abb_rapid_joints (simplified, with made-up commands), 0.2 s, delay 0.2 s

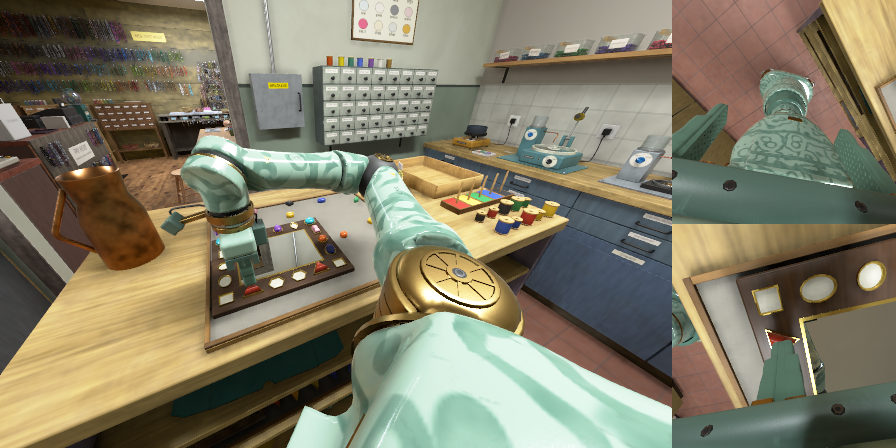R joints 102 71 -81 127 -123 126 -35, 360 -306 1117, 0 0 -100, 74 -67 0, 0. L joints 148 23 -92 87 -95 141 -162, 337 90 1392, 0 0 -100, 0 -100 0, 110. Torso joints 367. Base. Head -68 32. Camera 90 -83 1426, 33 -79 -52, -92 -38 0
T_ROB_R: MoveAbsJ [101.8,70.9,-80.7,127.1,-123.5,125.7,-34.8], v10, fine, tool0;
T_ROB_R: g_MoveTo 0.0;
T_ROB_L: MoveAbsJ [148.2,22.9,-91.7,86.8,-95.1,140.7,-162.2], v10, fine, tool0;
T_ROB_L: g_MoveTo 110.0;
Set_torso [367.2];
Set_base [0.0,0.0,0.0];
Set_head [-67.5,31.5];

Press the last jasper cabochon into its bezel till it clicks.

T_ROB_R: MoveAbsJ [99.4,71.3,-80.9,128.5,-123.8,123.1,-32.6], v50, fine, tool0;
T_ROB_L: MoveAbsJ [148.2,22.8,-91.8,86.7,-95.2,140.7,-162.3], v10, fine, tool0;
Set_base [0.0,-0.1,0.0];
Set_head [-67.4,31.5];
